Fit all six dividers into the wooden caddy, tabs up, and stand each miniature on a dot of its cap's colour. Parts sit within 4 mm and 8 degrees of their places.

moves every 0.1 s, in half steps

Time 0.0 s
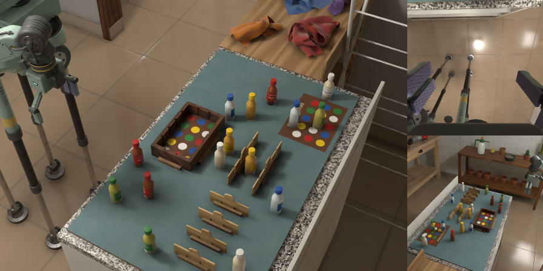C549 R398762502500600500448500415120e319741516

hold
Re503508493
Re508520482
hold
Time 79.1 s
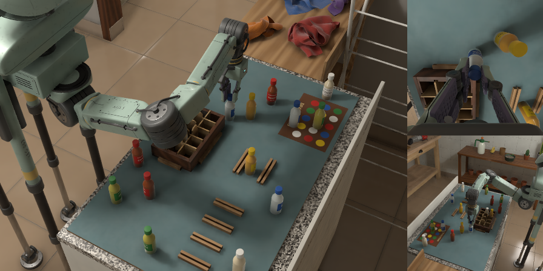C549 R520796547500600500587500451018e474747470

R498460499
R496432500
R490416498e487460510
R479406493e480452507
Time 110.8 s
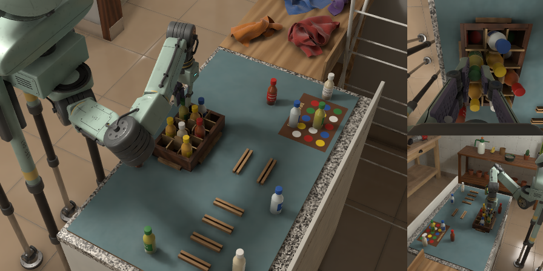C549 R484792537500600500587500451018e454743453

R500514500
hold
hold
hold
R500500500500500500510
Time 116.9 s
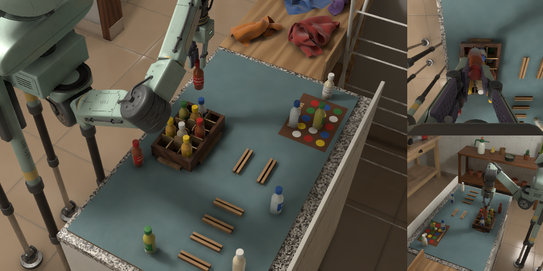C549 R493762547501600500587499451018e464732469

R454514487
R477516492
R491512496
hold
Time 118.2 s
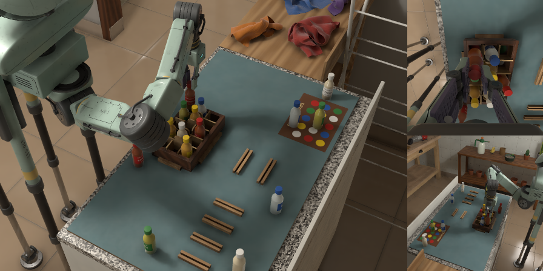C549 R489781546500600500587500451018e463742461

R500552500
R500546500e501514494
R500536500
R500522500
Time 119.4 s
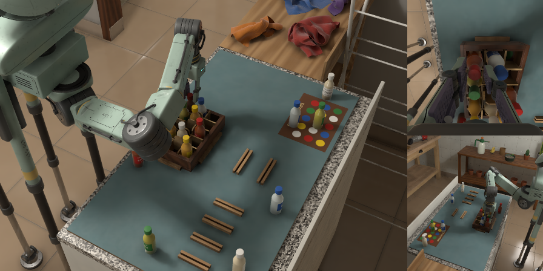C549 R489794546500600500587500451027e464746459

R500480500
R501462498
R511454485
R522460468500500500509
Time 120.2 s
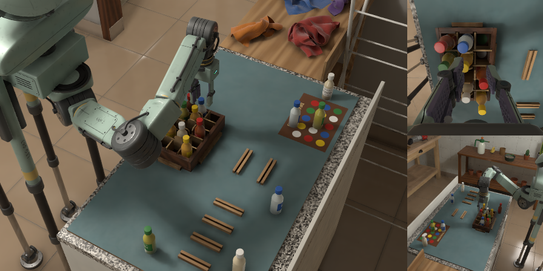C549 R500784529500600501587501450036e458748453

R566502407e462488477
R566500407e469494480
R563500409e484508487
R565500408e491512490
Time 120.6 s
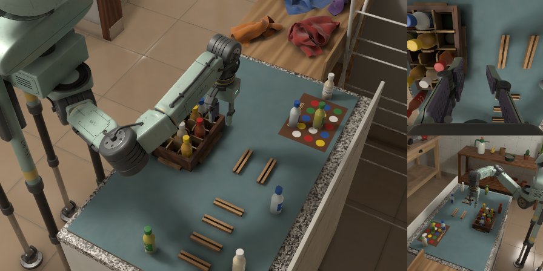C549 R512783512499600501587501450036e451748448

R565502410e496508494
R565500408e491484501
R564502408e496482505
R566500407e508494508
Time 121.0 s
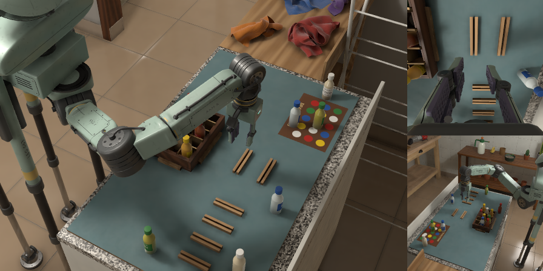C549 R527784489499600501587501450036e450747448

R565500410e519504511
R565500408e526506516
R566500407e534506521
R565504410e538506527
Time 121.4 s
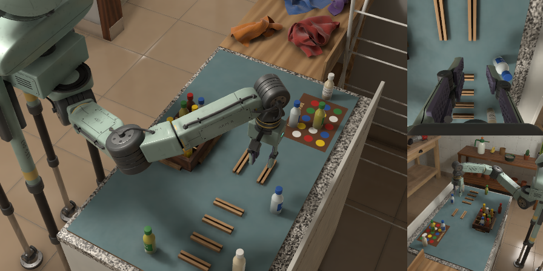C549 R540784469499600501587501450036e456748451

R557514424e535508526
R544524443
R527526468
R513524486
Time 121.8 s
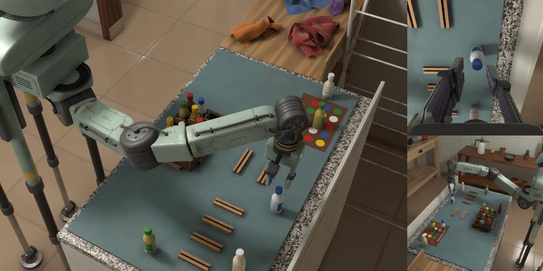C549 R549788456499600501587501450036e462751456

R504514500
hold
hold
hold
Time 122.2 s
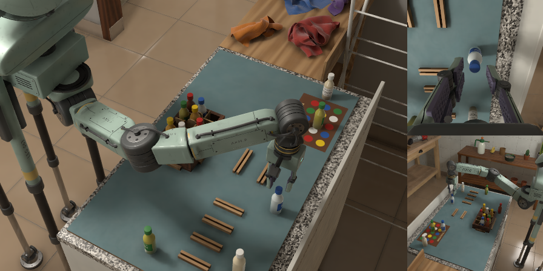C549 R549790456500600501587500450036e462752455

R498516499
R499532497
R499534497
R500524500500498500464
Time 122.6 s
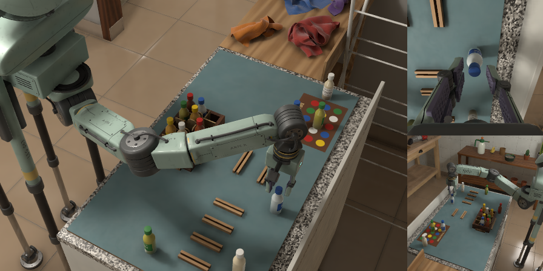C549 R549795456500600500587500450036e461755453

R500512500
R500506500
hold
hold
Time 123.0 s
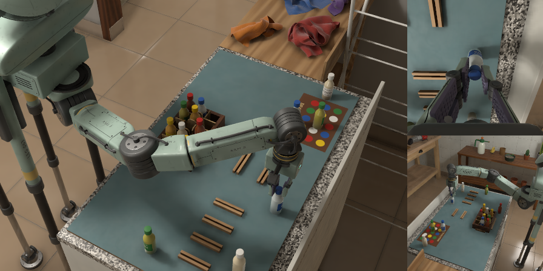C549 R549796456500600500587500451018e461756453

hold
R500480500
R499458502
R495430507e502460516
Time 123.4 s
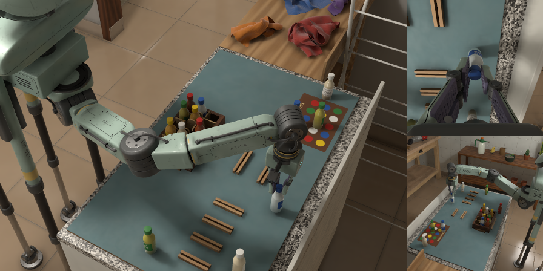C549 R549792456500600500587500451018e462754454

R488412512e498450519
R476406527e490450513
R462410538e481456505
R448420550e469458496
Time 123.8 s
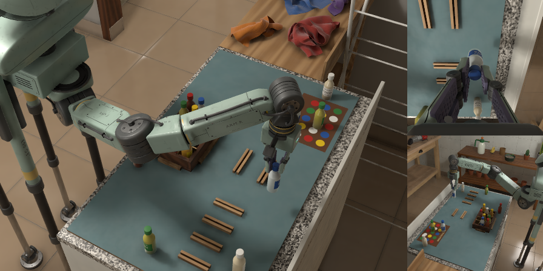C549 R544773461501600500587499451018e459744456

R440434559e463462491
R431452568
R427468573
R424484576e457484479
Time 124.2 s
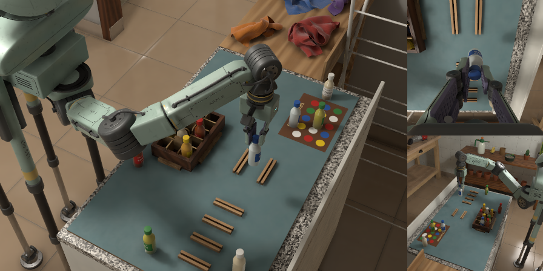C549 R531762475501600499587499451018e450738453

R421494577
R420498579
R423500578e469492487
R423502578e471486492
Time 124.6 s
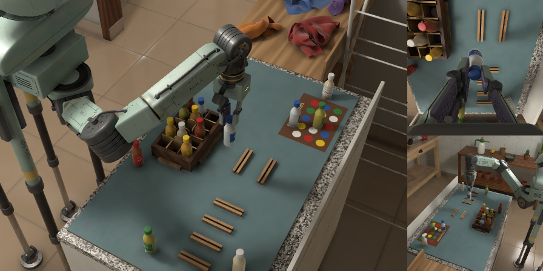C549 R515761492501600499587499451018e442735449

R423502578e476486496
R423500578e478486499
R423500578e483484504
R423500578e487482505
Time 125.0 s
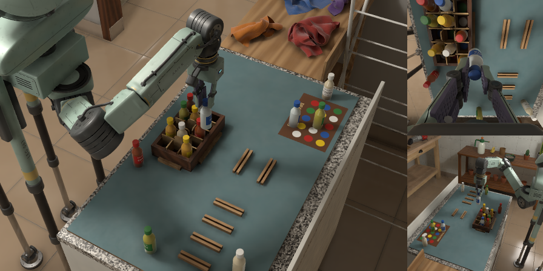C549 R498762508501600499587499451018e437731449

R423500578e505494504
R427502573e520506504
R434506567
R451510549
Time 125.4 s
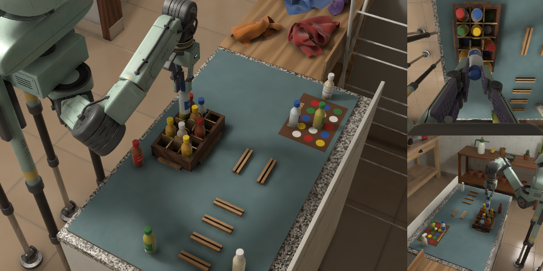C549 R483762524501600500587499451018e439730451

R466512533e515508504
R484514517e524522499
R495512507e523524497
Re514514497
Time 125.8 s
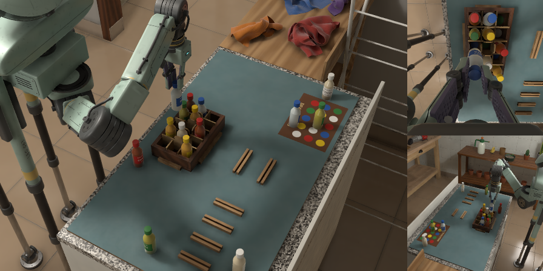C549 R479765528500600500587500451018e442733451

hold
R500500500
hold
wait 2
R500518500500502500500
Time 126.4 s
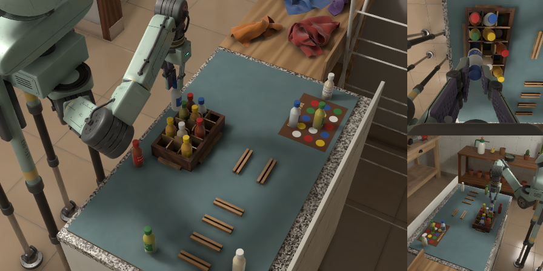C549 R479765528500600500587500451018e443734451

R500538500
R500556500
R500562500
R500564500e501526487
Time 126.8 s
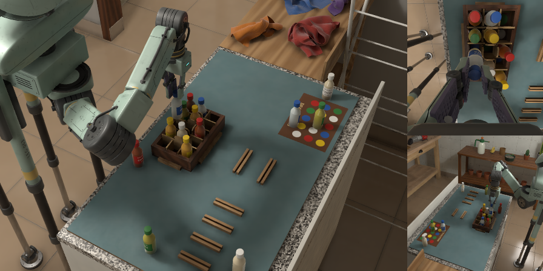C549 R479776528500600500587500450018e444738448

R500556500e498518490
R500554500
R500552500
R498546499
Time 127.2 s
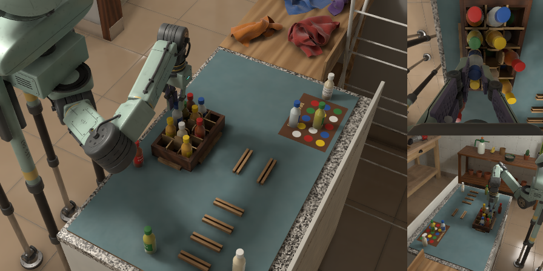C549 R479786528500600500587500450018e444743446

R500536500
R500522500
R500514500
R500506500
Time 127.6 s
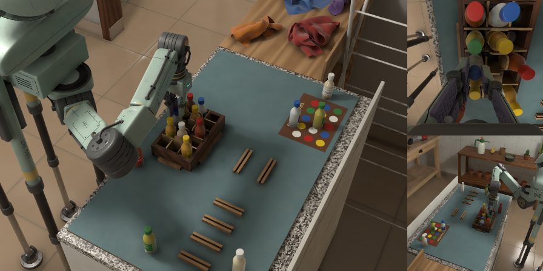C549 R479793528500600500587500450018e445746446

hold
hold
R500500500500500500510
R500500500500500500509
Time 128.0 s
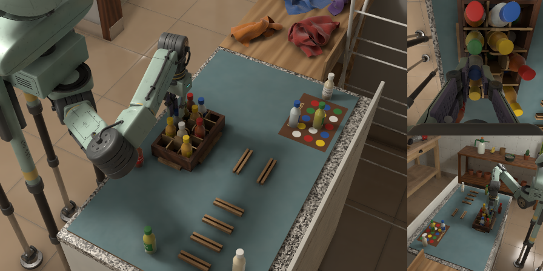C549 R479794528500600500587500450020e445746446

hold
hold
R500490500
R500472500
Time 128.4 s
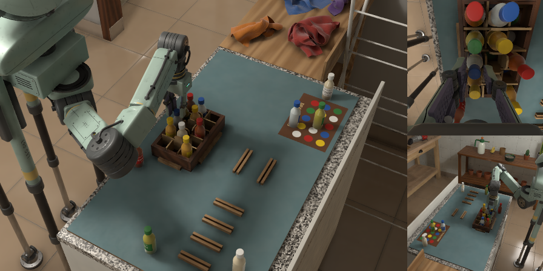C549 R479792528500600500587500450027e445745446

R499458491
R497454477e476486494
R493464449500500500509e456504477
R487482418e435530459
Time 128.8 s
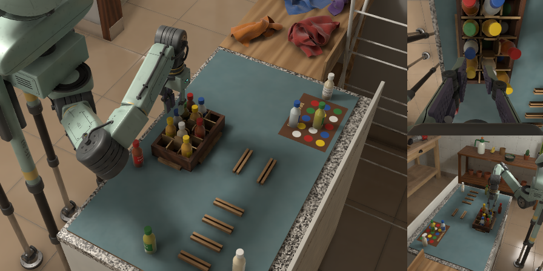C549 R478784521500600500587500450029e439744444

R485496398e407530453
R485500393e388510463
R485500393e380496475
R486500392e377488487
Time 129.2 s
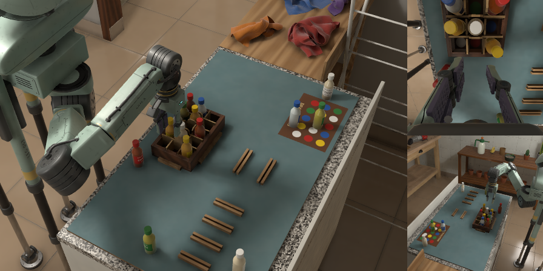C549 R474784498500600501587500450036e417748436

R484500391e386490497
R485500393e400490505
R485500393e415502505
R484500391e423502508
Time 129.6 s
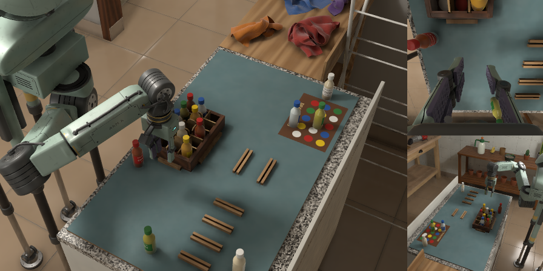C549 R470784475500600501587500451036e395747436

R485500393e434498511
R485500393e445500511
R487500394e452488516
R487500394e461492514
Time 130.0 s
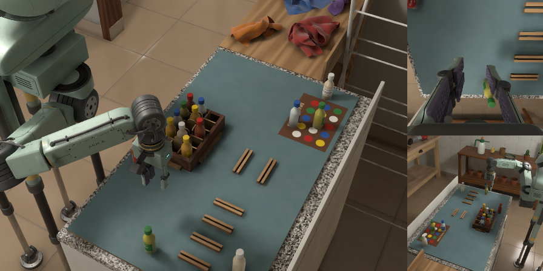C549 R467784452500600501587500450036e382747438

R486500390e473504506
R486502392e484510502
R487508403e485490509
R491520424e488490508
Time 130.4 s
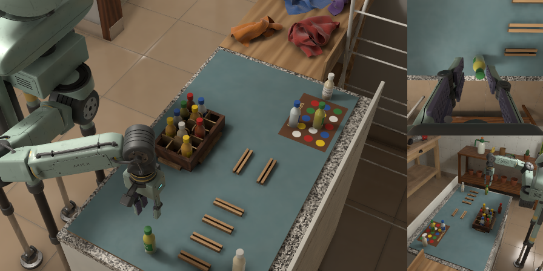C549 R463785431500600501587500450036e377747440

R494526447e493502501
R498526475
R499518491
hold
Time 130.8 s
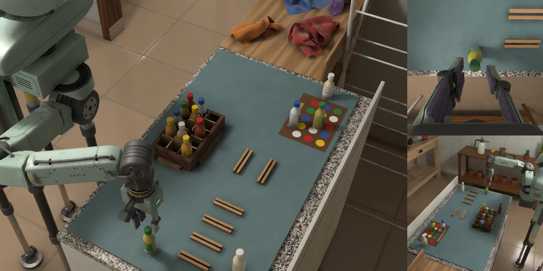C549 R463789425500600500587500450036e376749440

R502502501
hold
hold
R500518500
R500532500
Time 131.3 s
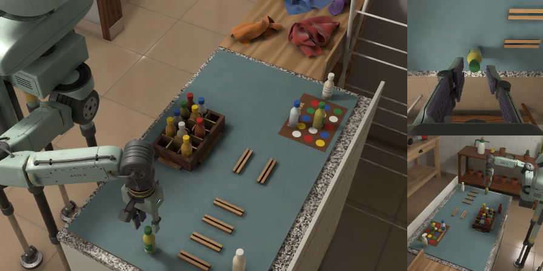C549 R463790426500600500587500450036e376749439

R500534500
R500522500500500500464
R498512499
R498506499
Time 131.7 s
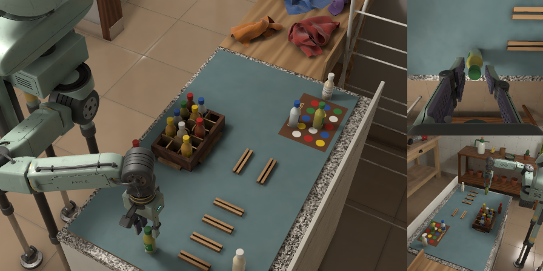C549 R463796426500600500587500451033e375753439

hold
hold
hold
R502480501e503484503
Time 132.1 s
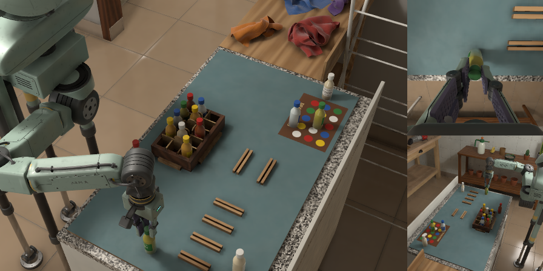C549 R462796426500600500587500450018e375753439

R502458501e506472507
R501432507e511462509
R504414517e515458511
R509406534e520450513
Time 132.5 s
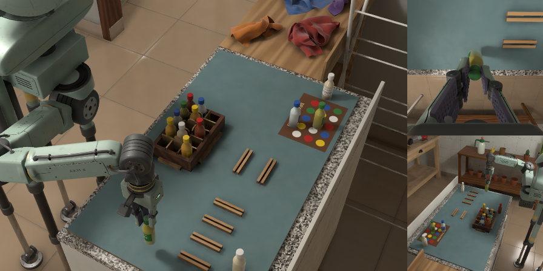C549 R463783427500600500587500450018e377745441

R512410553e522448516
R518422571e527462509
R521434583e536482498
R521454592e539488495
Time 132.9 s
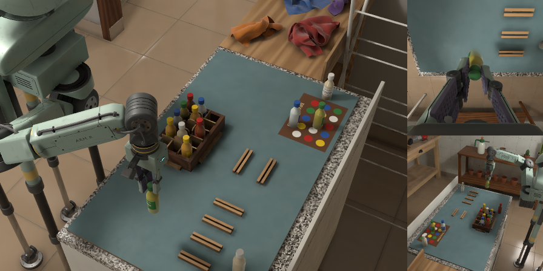C549 R466767439500600500587499450018e382737442

R523470599e538488497
R525484604e542486498
R525494604e545488497
R526500607e546480504
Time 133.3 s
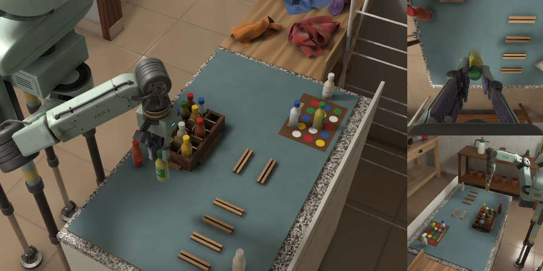C549 R472761463500600500587500450018e391734442

R525500604e545470513
R525500604e558480507
R526500607e576494500
R526502607e592504498
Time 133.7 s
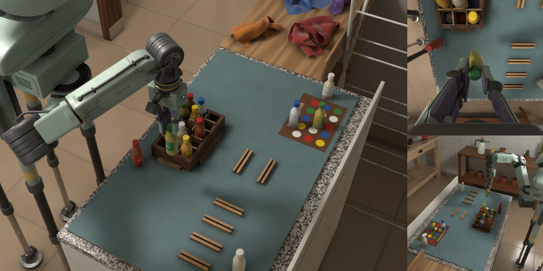C549 R477761482500600499587500450018e403730443

R526502607e592496509
R527500605e595496517
R526500607e604500521
R525502600e603506524
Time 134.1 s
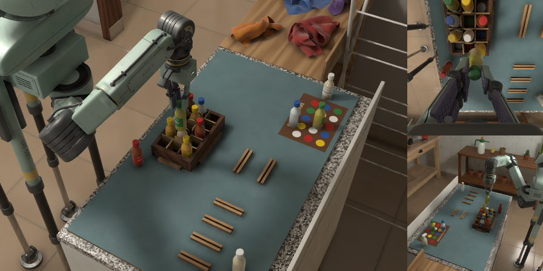C549 R483762505500600499587500450018e424729446

R521504592e603514529
R517510566e572512524
R512514542
R505514519
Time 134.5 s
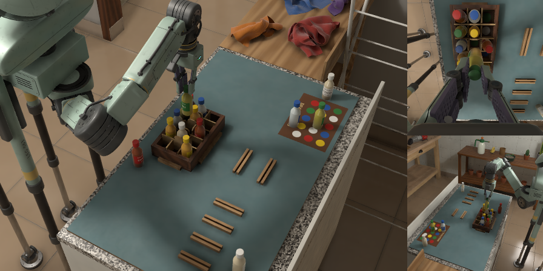C549 R487764523500600500587500450018e440731451

R501510507
R501506503
hold
hold
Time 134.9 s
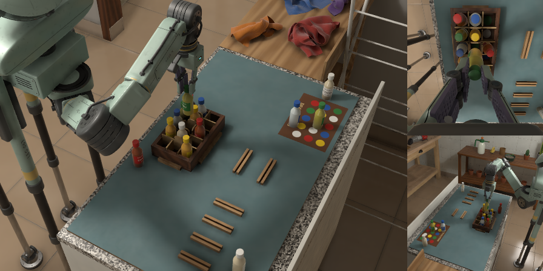C549 R487765524500600500587500450018e441731451

hold
R501518498
R501538498
R499554497
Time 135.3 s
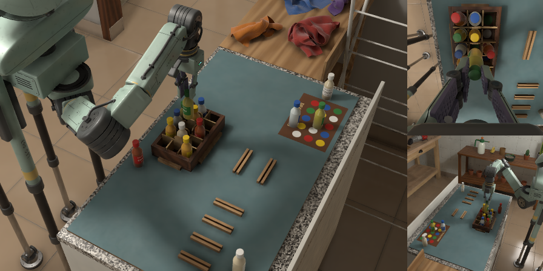C549 R488769524500600500587500450018e441733450

R498562499e501522487
R500562500e501522487
R500558500e502520490
R500554500e502522490
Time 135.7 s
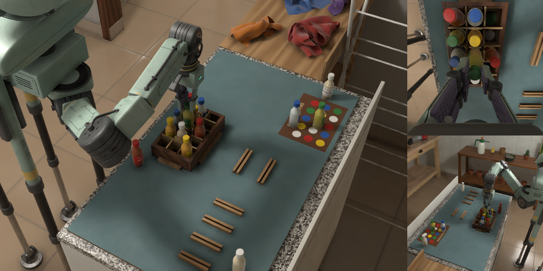C549 R487783523500600500587500450018e441738448

R500554500e504522491
R500546500e503518493
R500534500e502514494
R500524500e502510496
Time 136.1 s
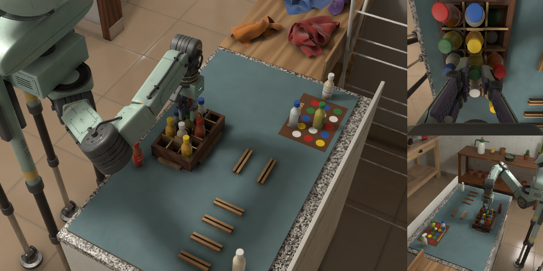C549 R488792523500600500587500450018e442742446

R500514500
R500506500
hold
hold
R500500500500500500510
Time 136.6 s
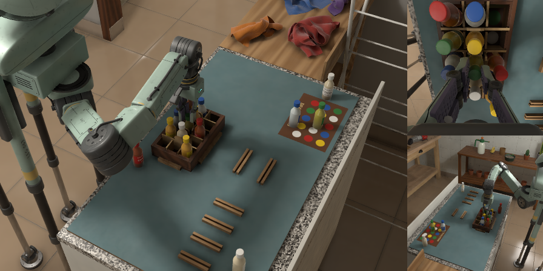C549 R487794523500600500587500450018e442742446

R500500500500500500509
hold
hold
R500490500
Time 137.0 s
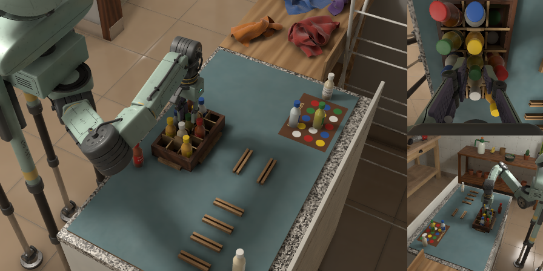C549 R487794523500600500587500450027e442742446

R500470500
R502456490
R507454475
R516466448499500502509e471500486
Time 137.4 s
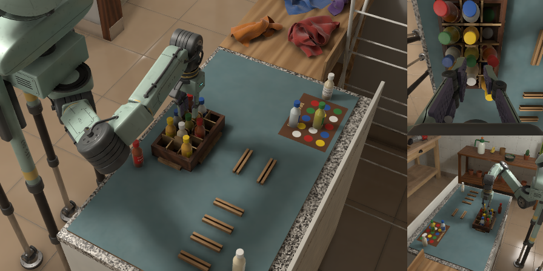C549 R488785520500600500587500451027e440741445

R524484419e461516475
R530496400500500500500e457532468
R533500392e458534471
R533502392e462528477
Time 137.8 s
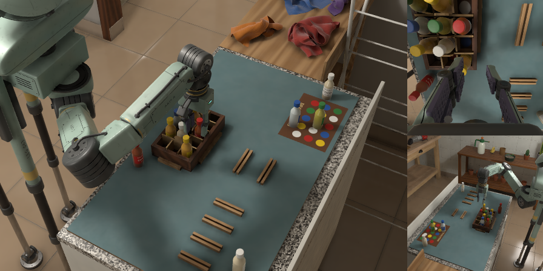C549 R494784501500600501587501451036e432746440

R533502392e459506484
R533500392e457488493
R532500394e468496493
R533500392e482510492
